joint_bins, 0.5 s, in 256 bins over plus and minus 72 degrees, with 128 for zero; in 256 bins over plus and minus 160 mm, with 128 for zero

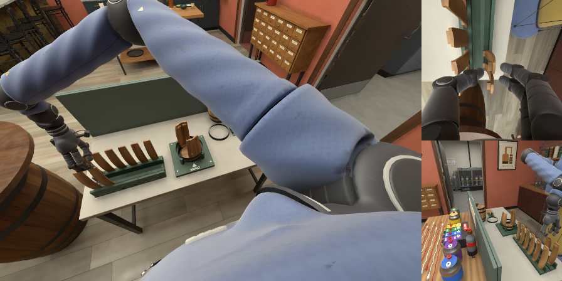R joints 102 -9 -117 76 -63 28 7, 719 269 269, -18 3 -98, -97 18 18, 32, tips 0 -28 176, 15 27 178, -15 27 178. Torso joints 881. Base. Camera 124 -39 890, 54 -31 -79, -50 -87 0

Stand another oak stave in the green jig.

123 127 126 127 130 124 129 54 128 128 128 128 128 128 128 128 128 128 128 128 128
